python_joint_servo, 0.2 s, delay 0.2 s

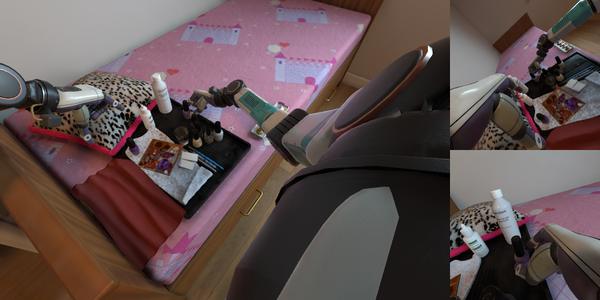R joints 25 33 8 47 92 -45 -17, 598 -454 35, 36 69 -63, 88 -47 0, 6, tips 16 30 122, 15 69 122, 7 33 70, -8 29 64, -17 31 56. L joints 82 6 -84 66 93 -49 -28, 584 -174 218, 1 -8 -100, -18 98 -8, 65, tips 15 10 122, 15 -104 118, 6 -36 87, -8 -31 78, -18 -32 70. Torso joints 298. Camera 117 -58 615, 36 -47 -81, -79 -61 0
right.servo_j([0.443, 0.584, 0.141, 0.823, 1.599, -0.791, -0.298])
right.gripper.move(0.006)
right.move_thumb(0.016, 0.030, 0.122)
right.move_index(0.015, 0.069, 0.122)
right.move_middle(0.007, 0.033, 0.070)
right.move_ring(-0.008, 0.029, 0.064)
right.move_little(-0.017, 0.031, 0.056)
left.servo_j([1.429, 0.113, -1.473, 1.154, 1.619, -0.852, -0.482])
left.gripper.move(0.065)
left.move_thumb(0.015, 0.010, 0.122)
left.move_index(0.015, -0.104, 0.118)
left.move_middle(0.006, -0.036, 0.087)
left.move_ring(-0.008, -0.031, 0.078)
left.move_little(-0.018, -0.032, 0.070)
torso.move(0.298)

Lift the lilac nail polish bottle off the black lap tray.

right.servo_j([0.445, 0.585, 0.143, 0.819, 1.600, -0.791, -0.301])
right.gripper.move(0.008)
right.move_thumb(0.016, 0.029, 0.122)
right.move_index(0.015, 0.071, 0.123)
right.move_middle(0.007, 0.032, 0.070)
right.move_little(-0.016, 0.031, 0.058)
left.servo_j([1.429, 0.111, -1.472, 1.152, 1.619, -0.853, -0.484])
left.move_index(0.016, -0.104, 0.119)
left.move_ring(-0.008, -0.031, 0.077)
